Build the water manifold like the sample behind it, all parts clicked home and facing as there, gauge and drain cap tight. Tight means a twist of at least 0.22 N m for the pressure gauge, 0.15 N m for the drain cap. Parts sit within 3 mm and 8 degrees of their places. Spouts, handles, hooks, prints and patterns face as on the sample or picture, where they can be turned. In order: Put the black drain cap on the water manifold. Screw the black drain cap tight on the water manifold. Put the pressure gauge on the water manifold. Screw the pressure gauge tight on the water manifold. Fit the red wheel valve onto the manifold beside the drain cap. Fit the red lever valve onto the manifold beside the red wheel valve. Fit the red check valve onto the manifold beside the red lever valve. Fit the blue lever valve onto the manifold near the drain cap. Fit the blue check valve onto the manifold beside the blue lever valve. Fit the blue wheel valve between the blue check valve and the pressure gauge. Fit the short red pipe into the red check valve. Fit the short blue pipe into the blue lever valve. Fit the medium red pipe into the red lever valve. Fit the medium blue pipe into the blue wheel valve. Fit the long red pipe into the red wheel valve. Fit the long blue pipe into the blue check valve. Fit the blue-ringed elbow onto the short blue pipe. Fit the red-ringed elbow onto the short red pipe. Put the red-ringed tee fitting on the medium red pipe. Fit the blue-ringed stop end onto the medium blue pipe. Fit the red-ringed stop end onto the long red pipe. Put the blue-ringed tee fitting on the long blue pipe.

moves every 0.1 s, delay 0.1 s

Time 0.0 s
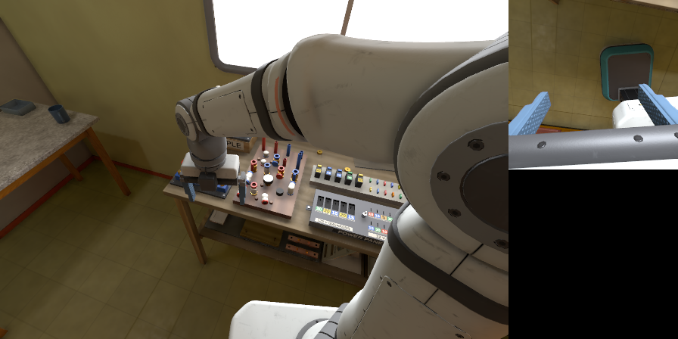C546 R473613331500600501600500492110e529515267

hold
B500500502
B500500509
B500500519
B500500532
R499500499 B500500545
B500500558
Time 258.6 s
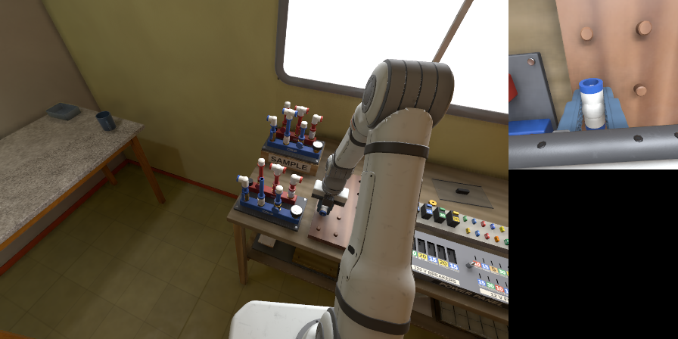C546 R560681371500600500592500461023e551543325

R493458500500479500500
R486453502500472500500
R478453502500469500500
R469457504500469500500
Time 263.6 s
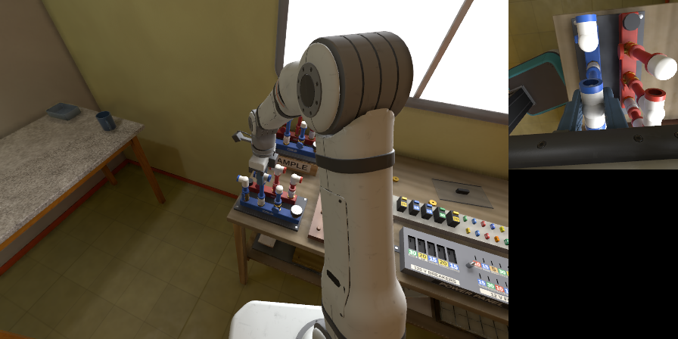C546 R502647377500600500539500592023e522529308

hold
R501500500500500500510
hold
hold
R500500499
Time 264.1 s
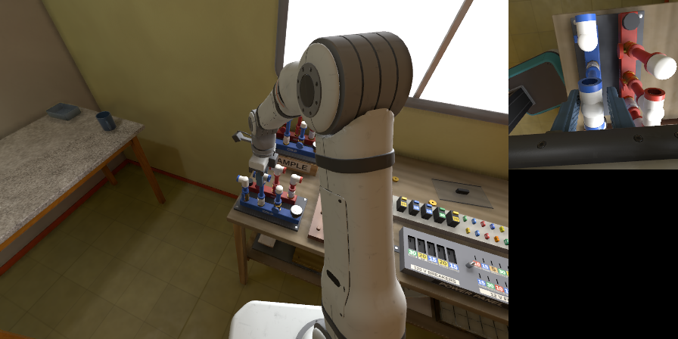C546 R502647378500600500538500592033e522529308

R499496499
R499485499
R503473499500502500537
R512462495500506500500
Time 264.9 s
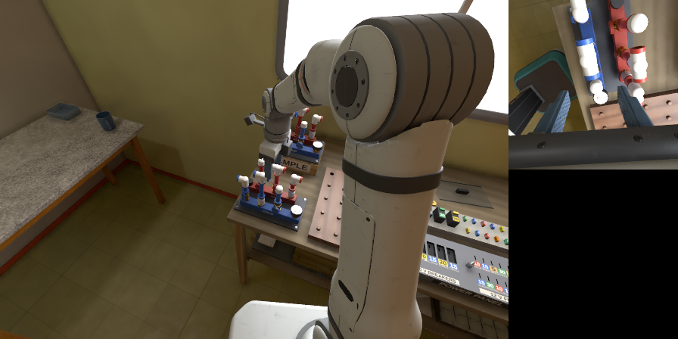C546 R513630373500600500551500586063e528523297

R552493478500514500500
R552496478499514499500
R547499480499513499500
R536504485500510499500
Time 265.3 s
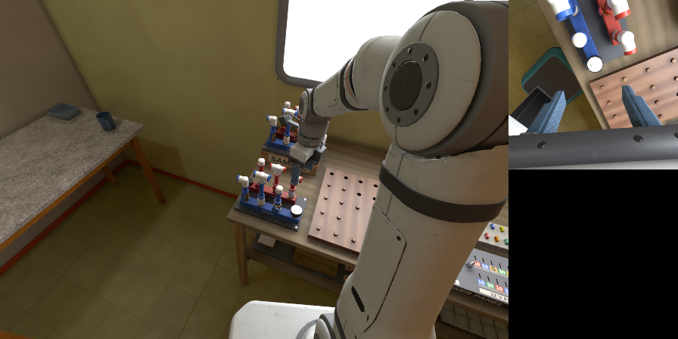C546 R534627365500600500567500574070e535519287

R523507490500507499500
R511505495
R503502499
R500500500500500500500
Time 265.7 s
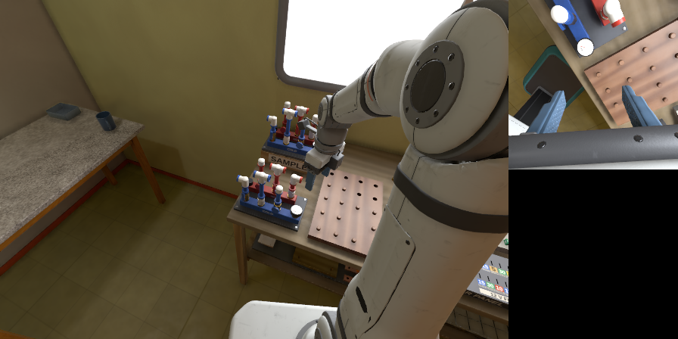C546 R542629361500600500573500568070e538518284

hold
hold
hold
hold
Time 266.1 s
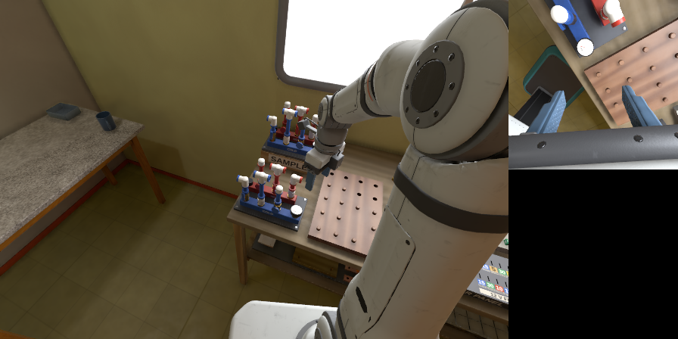C546 R542629361500600500573500568070e538518284

hold
hold
hold
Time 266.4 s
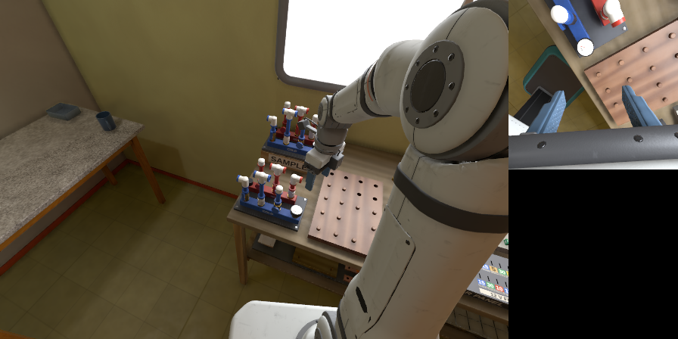C546 R542629361500600500573500568070e538518284

hold
hold
hold
hold
hold
hold
hold
hold
R500500500
done
